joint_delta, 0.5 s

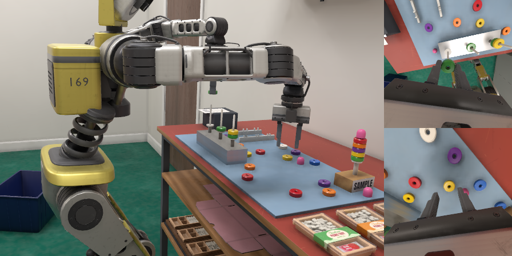R joints 92 19 -105 63 99 -79 -8, 557 -124 62, -1 -1 -100, 77 -64 -1, 44. L joints 107 33 -92 106 106 -93 44, 401 98 204, -1 0 -100, -49 -87 0, 31. Torso joints 365. Base. Camera -208 -993 386, 43 87 -25, 90 -43 4

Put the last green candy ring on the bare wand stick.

R493499495492499514489500 L492501496507491509504494 B500500500
